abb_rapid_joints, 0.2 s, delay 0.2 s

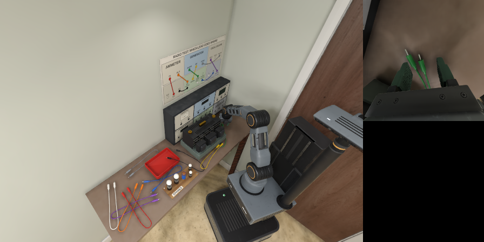R joints 93 24 101 -6 41 -158, 18 -500 32, -9 -23 -97, -94 35 0, 54. Torso joints 365. Base. Camera 688 397 1039, -23 -69 -68, -95 31 1
MoveAbsJ [93.3,24.3,101.2,-6.4,40.9,-158.4], vmax, fine, tool0;
g_MoveTo 54.3;
Set_torso [365.1];
Set_base [0.0,0.0,0.0];

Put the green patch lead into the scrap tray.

MoveAbsJ [93.3,24.8,101.5,-6.5,40.1,-158.3], vmax, fine, tool0;
g_MoveTo 20.3;
